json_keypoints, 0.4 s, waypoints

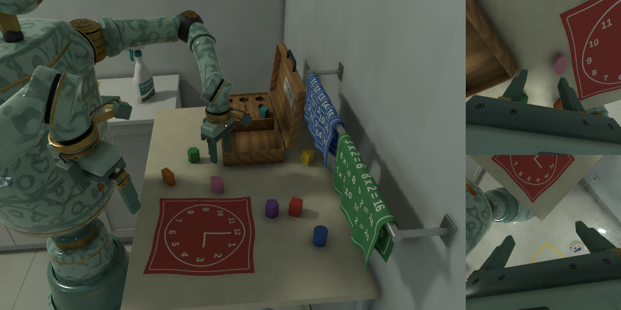R 320 -236 351, 6 17 -98, 94 -34 0, 110. L 410 214 114, -1 0 -100, -39 -92 0, 56. Base. Camera 642 -684 805, -17 78 -60, 98 19 -4
{"right": {"points": [313.1, -256.2, 468.8, 258.8, -214.0, 350.9, 380.9, -258.7, 350.3]}, "left": {"points": [411.1, 214.0, 233.6, 395.5, 179.2, 113.7, 425.5, 248.9, 113.6]}, "base": [0.0, 0.0, 0.000]}

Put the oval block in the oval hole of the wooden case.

{"right": {"points": [313.0, -256.3, 468.7, 258.7, -214.0, 350.9, 380.8, -258.8, 350.3]}, "left": {"points": [406.1, 172.7, 192.1, 388.4, 139.0, 72.2, 422.5, 206.8, 72.1]}}
